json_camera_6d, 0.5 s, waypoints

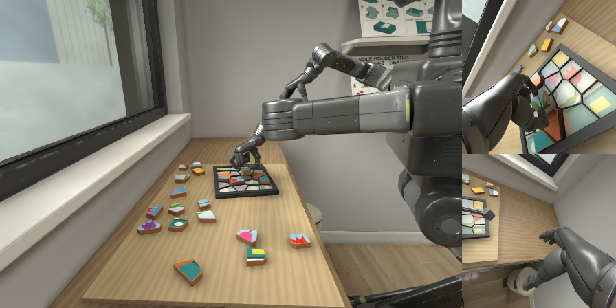R 267 -201 1057, 3 95 30, -81 -16 57, 96, tips 15 -12 123, 21 106 124, 4 106 125, -13 107 122, -28 104 102. L 53 63 918, 2 99 12, 100 -2 2, 19, tips 17 -23 107, 17 -69 108, 7 -45 62, -10 -43 56, -22 -42 51. Base. Camera 395, -3 -95 -31
{"right": {"position": [0.267, -0.201, 1.057], "rotation": [-0.590, 0.263, -0.763, -0.806, -0.157, 0.570], "gripper": 0.096, "thumb": [0.015, -0.012, 0.123], "index": [0.021, 0.106, 0.124], "middle": [0.004, 0.106, 0.125], "ring": [-0.013, 0.107, 0.122], "little": [-0.028, 0.104, 0.102]}, "left": {"position": [0.053, 0.063, 0.918], "rotation": [-0.023, -0.118, 0.993, 1.000, -0.024, 0.020], "gripper": 0.019, "thumb": [0.017, -0.023, 0.107], "index": [0.017, -0.069, 0.108], "middle": [0.007, -0.045, 0.062], "ring": [-0.010, -0.043, 0.056], "little": [-0.022, -0.042, 0.051]}, "base": [0.000, 0.000, 0.000]}

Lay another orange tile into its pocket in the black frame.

{"right": {"position": [0.267, -0.201, 1.057], "rotation": [-0.591, 0.263, -0.763, -0.806, -0.157, 0.570], "gripper": 0.096, "thumb": [0.015, -0.012, 0.123], "index": [0.021, 0.106, 0.124], "middle": [0.004, 0.106, 0.125], "ring": [-0.013, 0.107, 0.122], "little": [-0.028, 0.104, 0.102]}, "left": {"position": [0.056, 0.070, 0.918], "rotation": [-0.029, -0.116, 0.993, 0.999, -0.035, 0.025], "gripper": 0.004, "thumb": [0.017, -0.028, 0.105], "index": [0.017, -0.063, 0.106], "middle": [0.007, -0.045, 0.063], "ring": [-0.010, -0.043, 0.056], "little": [-0.021, -0.041, 0.051]}, "base": [0.000, 0.000, 0.000]}
